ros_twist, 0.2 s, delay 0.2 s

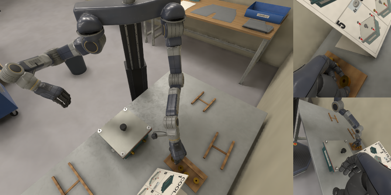R 267 -436 322, 0 -1 -100, 26 97 -1, 40, tips 15 19 124, 21 74 126, 4 74 125, -13 75 122, -28 76 109. L 592 82 27, 0 0 -100, -100 -8 0, 13, tips 15 -28 124, 15 -68 125, 6 -43 71, -10 -40 64, -21 -39 57. Base. Camera 855 -88 916, -64 10 -76, 22 97 -5

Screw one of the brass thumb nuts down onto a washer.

right_twist: {linear: {x: 0.000, y: 0.000, z: 0.000}, angular: {x: 0.00, y: 0.00, z: 0.00}}
right_gripper: {position: 0.040}
right_thumb: {thumb_x: 0.000, thumb_y: 0.000, thumb_z: 0.000}
right_index: {index_x: 0.000, index_y: 0.000, index_z: 0.000}
right_middle: {middle_x: 0.000, middle_y: 0.000, middle_z: 0.000}
right_ring: {ring_x: 0.000, ring_y: 0.000, ring_z: 0.000}
right_little: {little_x: 0.000, little_y: 0.000, little_z: 0.000}
left_twist: {linear: {x: 0.000, y: 0.000, z: 0.000}, angular: {x: 0.00, y: 0.00, z: 0.00}}
left_gripper: {position: 0.000}
left_thumb: {thumb_x: 0.000, thumb_y: 0.000, thumb_z: 0.000}
left_index: {index_x: 0.000, index_y: 0.000, index_z: 0.000}
left_middle: {middle_x: 0.001, middle_y: 0.000, middle_z: -0.009}
left_ring: {ring_x: 0.000, ring_y: 0.000, ring_z: -0.009}
left_little: {little_x: -0.001, little_y: -0.001, little_z: -0.006}
cmd_vel: {linear: {x: 0.000, y: 0.000}, angular: {z: 0.00}}
